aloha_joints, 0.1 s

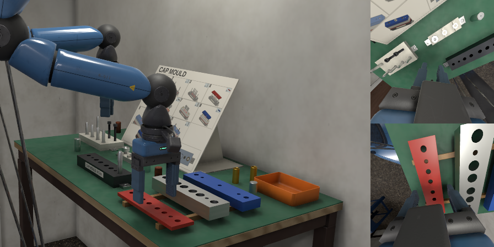R joints 23 -18 95 0 -77 -113, 288 -305 50, 0 0 -100, 100 0 0, 74. L joints -12 -4 100 0 -96 -30, 402 148 141, 0 -1 -100, -67 -74 1, 28. Torso joints 831. Base. Camera -248 -1121 415, 59 78 -21, 81 -59 4
[-0.201, -0.074, 1.742, 0.008, -1.670, -0.530, 0.30, 0.405, -0.310, 1.662, 0.001, -1.352, -1.978, 0.79, 0.831, 0.000, 0.000, 0.000]

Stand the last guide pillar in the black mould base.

[-0.050, -0.040, 1.705, -0.001, -1.666, -0.682, 0.30, 0.404, -0.310, 1.661, 0.000, -1.352, -1.977, 0.79, 0.831, 0.000, 0.000, 0.000]
